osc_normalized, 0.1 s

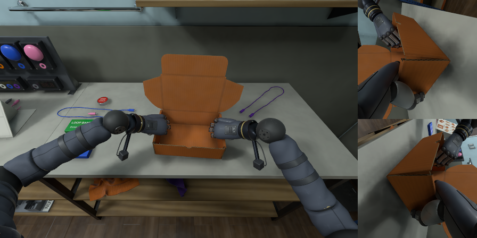R 566 -75 63, 64 6 -77, -9 100 0, 6, tips 15 38 124, 21 58 124, 4 58 126, -13 58 122, -28 57 109. L 541 165 64, 64 8 -77, -12 99 0, 6, tips 15 -33 124, 21 -54 125, 4 -54 125, -13 -54 122, -28 -54 110. Base. Head 10 45. Camera 130 15 563, 69 12 -71, 18 -98 0

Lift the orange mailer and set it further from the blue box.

[0.000, 0.000, 0.000, 0.000, 0.000, 0.000, 1.00, 0.000, 0.000, 0.000, 0.000, 0.000, 0.000, 0.000, 0.000, 0.000, 0.000, 0.000, 0.000, 0.000, 0.000, 0.000, 0.000, 0.000, 0.000, 0.000, 0.000, 0.000, 1.00, 0.000, 0.000, 0.000, 0.003, 0.008, 0.000, -0.001, 0.010, -0.002, 0.000, 0.000, 0.000, 0.000, 0.000, 0.000, 0.000, 0.000, 0.000, 0.000, 0.000]
